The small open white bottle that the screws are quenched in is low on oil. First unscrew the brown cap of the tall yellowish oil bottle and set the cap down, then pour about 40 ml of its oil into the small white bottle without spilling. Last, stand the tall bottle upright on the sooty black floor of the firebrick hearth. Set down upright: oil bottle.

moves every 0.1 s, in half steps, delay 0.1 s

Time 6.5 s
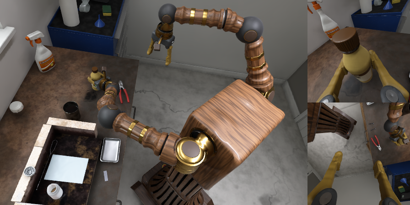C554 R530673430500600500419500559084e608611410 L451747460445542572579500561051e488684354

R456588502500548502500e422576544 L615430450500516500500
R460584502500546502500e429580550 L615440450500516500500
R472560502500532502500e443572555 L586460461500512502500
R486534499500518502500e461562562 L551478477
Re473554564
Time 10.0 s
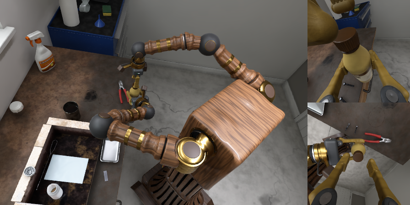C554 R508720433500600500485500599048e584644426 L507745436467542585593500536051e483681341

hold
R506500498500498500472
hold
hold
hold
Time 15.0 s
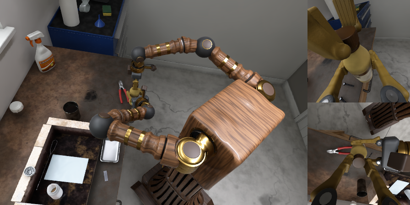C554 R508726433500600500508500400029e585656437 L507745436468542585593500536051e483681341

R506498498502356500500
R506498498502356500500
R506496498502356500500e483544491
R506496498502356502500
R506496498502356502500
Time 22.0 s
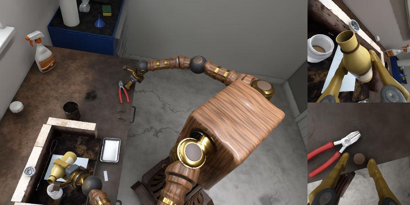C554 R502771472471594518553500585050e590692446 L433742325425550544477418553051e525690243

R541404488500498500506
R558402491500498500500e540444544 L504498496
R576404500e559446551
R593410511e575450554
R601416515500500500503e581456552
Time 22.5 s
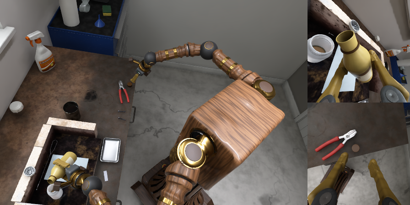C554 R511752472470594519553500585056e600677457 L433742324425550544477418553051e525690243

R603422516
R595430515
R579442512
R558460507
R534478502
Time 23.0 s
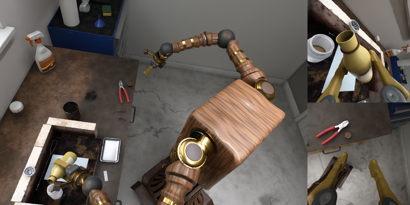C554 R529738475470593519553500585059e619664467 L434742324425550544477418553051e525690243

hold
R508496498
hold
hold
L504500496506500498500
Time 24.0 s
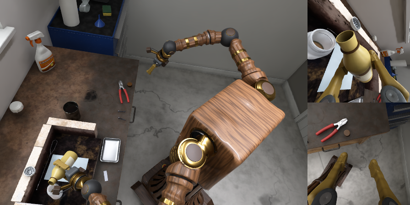C554 R532736476471594518553500585059e623662468 L434743325427546551473413541051e527692243

L504488502534502490500
L504486500528500492500
L504486498524500493500
L504488498518500495500
hold
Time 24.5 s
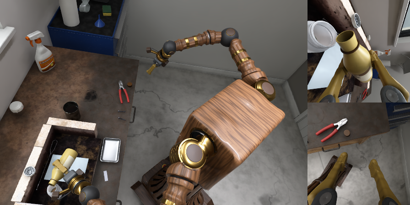C554 R532736476471594518553500585059e623662468 L434741325430539560467408523051e529694242

L502494498
hold
L504496498502500500500
hold
L504498498
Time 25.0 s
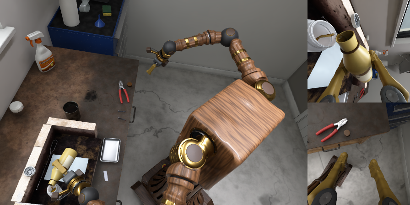C554 R532736476471594518553500585059e623662468 L434740325431538561467408520051e529694242

hold
hold
hold
hold
hold
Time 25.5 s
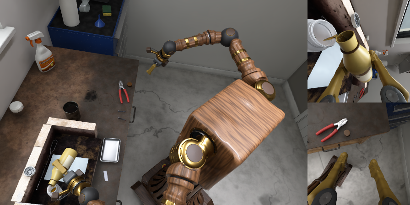C554 R532736476471594518553500585059e623662468 L434741326431538561467408519051e529694242

hold
hold
hold
hold
hold
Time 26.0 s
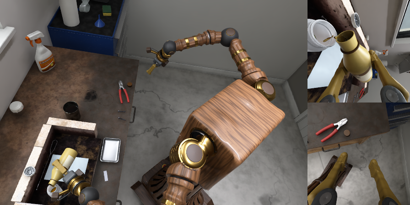C554 R532736476471594518553500585059e623662468 L434740326431538561467408519051e529694242

hold
hold
L504496496504500498500
L504494496506500498500
L504492496508500498500
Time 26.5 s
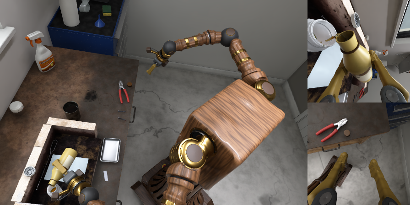C554 R532736476471594518553500585059e623662468 L434740326431538561466408519051e529694242

L502494496508500498500
hold
hold
L504498498
hold
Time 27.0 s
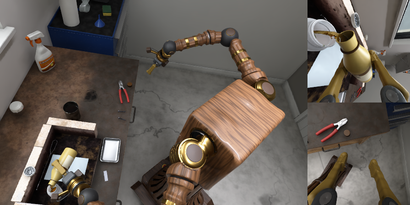C554 R532736476471594518553500585059e623662468 L434740325431536563465407515051e530694242

hold
hold
hold
hold
hold
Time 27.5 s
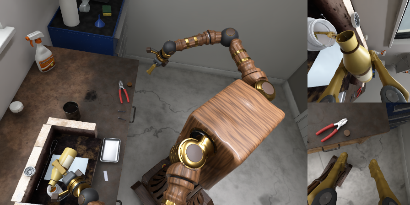C554 R532736476471594518553500585059e623662468 L434740325431536563465407515051e530694242

hold
hold
hold
hold
hold
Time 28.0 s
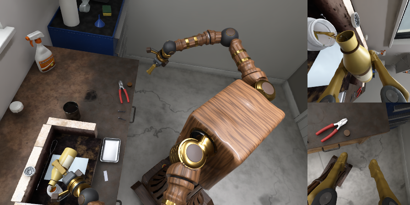C554 R532736476471594518553500585059e623662468 L434740325431536563465407515051e530694242

hold
hold
hold
hold
hold
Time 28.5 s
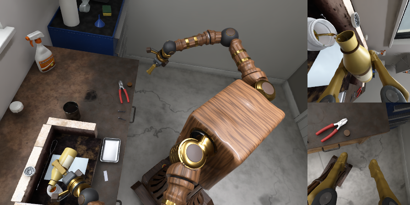C554 R532736476471594518553500585059e623662468 L434740325431536563465407515051e530694242

hold
hold
hold
hold
hold
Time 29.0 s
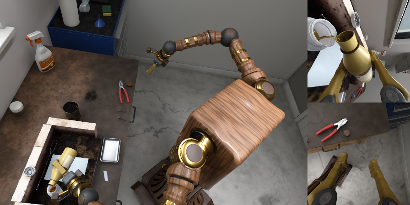C554 R532736476471594518553500585059e623662468 L434740325431536563465407515051e530694242

L502506498486500505500
L502514496474500507500
L502518496462502510500
L502514494457502512500
L502506492453500513500
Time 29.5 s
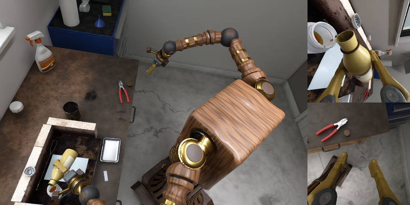C554 R532736476471594518553500585059e623662468 L434742325430542557469409529051e529693242

L501498490453500515500
L499492488453500515500
L499492488455502514500
L502492494457504514500
L506496506461510518500
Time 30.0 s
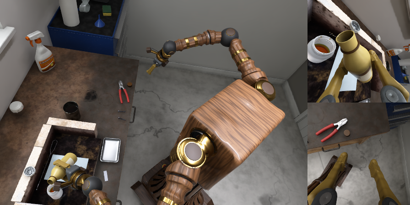C554 R532736476471594518553500585059e623662468 L434742324425551542479421558051e525688243

L513498521467520520500
L518498535471528524500
L520494545473532523500
L523492549475534523500
L525486551475534523500
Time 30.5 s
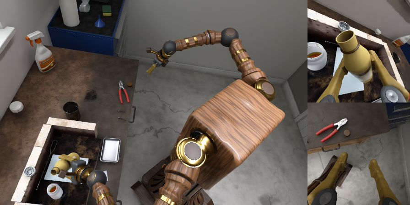C554 R532736476471594518553500585059e623662468 L436742330423549542500435576051e521686245

L525484551475534523500
L525482551475534525500
L523482551475534525500
L523482549475534525500
L523484547475534523500
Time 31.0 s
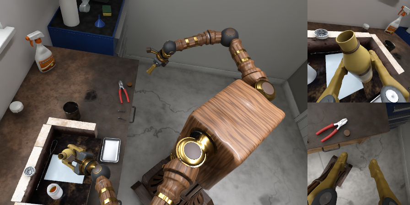C554 R532736476471594518553500585059e623662468 L440739340426544551529452583051e517685247

L523488547473534523500
L523494547473534525500
L520502545473534525500
L520508543475534525500
L518518541475534523500
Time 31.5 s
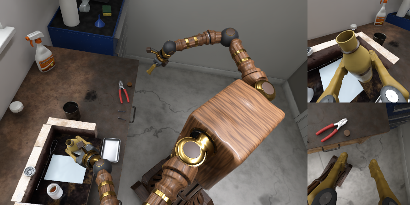C554 R532736476471594518553500585059e623662468 L444737351432542560555475580051e512683250

L518526539475532523500
L516534535475530521500
L513538527479526519500
L509540516487518513500
L506536506
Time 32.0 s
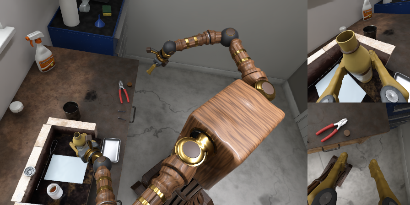C554 R532736476471594518553500585059e623662468 L447743358439542567573498568051e506682255

L504526500
hold
L502504496
hold
hold
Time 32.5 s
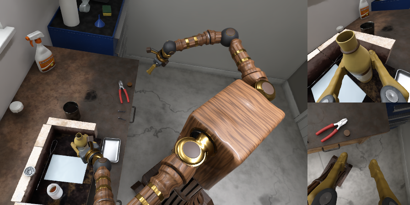C554 R532736476471594518553500585059e623662468 L447748359440542568575500566051e503683258

hold
hold
L502500496498500500523
hold
hold
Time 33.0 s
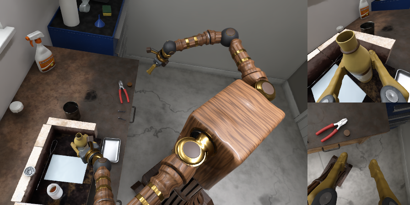C554 R532736476471594518553500585059e623662468 L447748359440543568575500566055e503683258

hold
L506498494
L515490481
L528480466500500500505
L541472452
